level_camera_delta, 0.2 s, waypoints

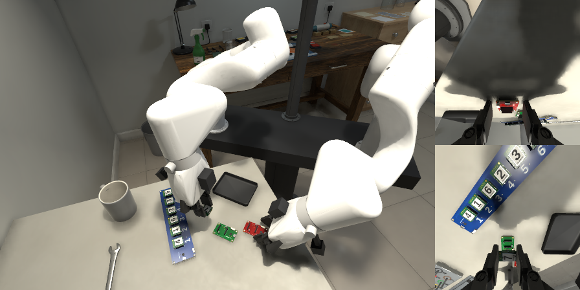R -72 488 345, 14 99 -8, 46 0 89, 27. L 88 556 307, -50 83 26, -46 0 -89, 47. Camera 586, -4 65 76, 100 7 0

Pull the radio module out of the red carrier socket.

R500500500500500500474 L500492500500500500507
